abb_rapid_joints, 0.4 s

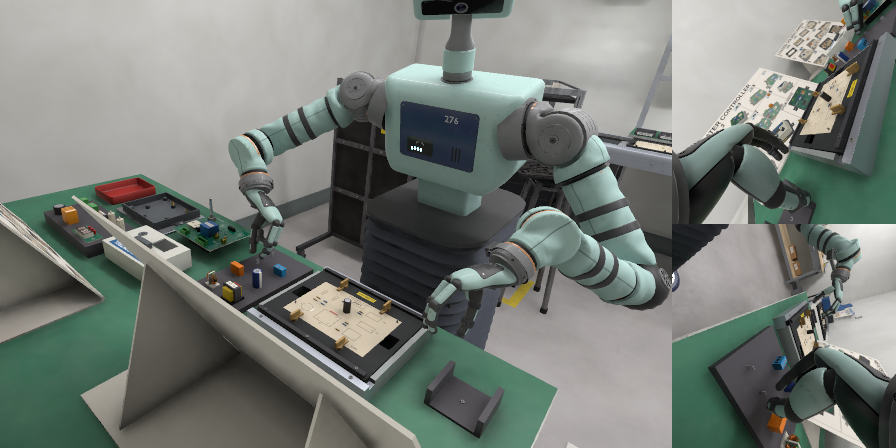R joints 45 52 -31 113 90 -73 -27, 519 -138 42, 44 0 -90, -1 100 0, 4, tips 12 27 104, 13 51 105, 5 37 62. L joints 13 43 0 133 57 -72 25, 491 246 66, 42 -5 -91, -80 45 -40, 52, tips 13 -7 105, 17 -71 105, 3 -71 105. Torso joints 176. Camera 972 413 448, -70 -56 -43, -65 76 7
T_ROB_R: MoveAbsJ [45.5,52.3,-30.6,113.3,90.5,-73.2,-27.2], vmax, fine, tool0;
T_ROB_R: g_MoveTo 4.5;
T_ROB_R: Set_thumb [12.4,26.9,104.1];
T_ROB_R: Set_index [13.2,51.4,105.4];
T_ROB_R: Set_middle [5.0,36.6,62.3];
T_ROB_L: MoveAbsJ [13.2,42.9,0.1,132.6,56.7,-71.7,24.8], vmax, fine, tool0;
T_ROB_L: g_MoveTo 51.8;
T_ROB_L: Set_thumb [12.5,-7.0,104.9];
T_ROB_L: Set_index [17.5,-71.5,105.4];
T_ROB_L: Set_middle [3.2,-71.4,105.5];
Set_torso [176.3];

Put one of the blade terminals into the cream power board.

T_ROB_R: MoveAbsJ [43.6,51.6,-31.0,112.5,89.4,-71.7,-29.8], vmax, fine, tool0;
T_ROB_R: g_MoveTo 5.0;
T_ROB_R: Set_thumb [12.3,26.8,104.1];
T_ROB_R: Set_index [12.5,51.6,105.2];
T_ROB_R: Set_middle [4.9,36.5,62.3];
T_ROB_L: MoveAbsJ [13.1,42.8,0.0,132.6,56.5,-71.7,24.9], vmax, fine, tool0;
T_ROB_L: g_MoveTo 51.9;
T_ROB_L: Set_thumb [12.6,-6.7,104.9];
T_ROB_L: Set_index [17.4,-71.6,105.4];
T_ROB_L: Set_middle [3.2,-71.5,105.5];
